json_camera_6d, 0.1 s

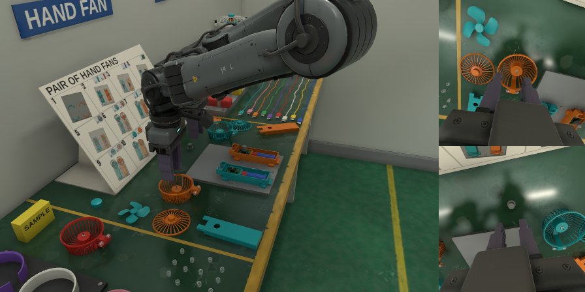R -69 -43 998, 2 87 50, 34 -47 81, 26. L -111 56 787, 2 87 50, 28 -48 83, 36. Base. Camera 524, -2 -87 -50
{"right": {"position": [-0.069, -0.043, 0.998], "rotation": [-0.939, -0.152, 0.308, 0.343, -0.474, 0.811], "gripper": 0.026}, "left": {"position": [-0.111, 0.056, 0.787], "rotation": [-0.960, -0.126, 0.251, 0.280, -0.483, 0.829], "gripper": 0.036}, "base": [0.000, 0.000, 0.000]}

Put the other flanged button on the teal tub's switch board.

{"right": {"position": [-0.090, -0.045, 1.007], "rotation": [-0.939, -0.154, 0.307, 0.342, -0.474, 0.811], "gripper": 0.026}, "left": {"position": [-0.110, 0.056, 0.787], "rotation": [-0.960, -0.125, 0.251, 0.280, -0.484, 0.829], "gripper": 0.036}, "base": [0.000, 0.000, 0.000]}
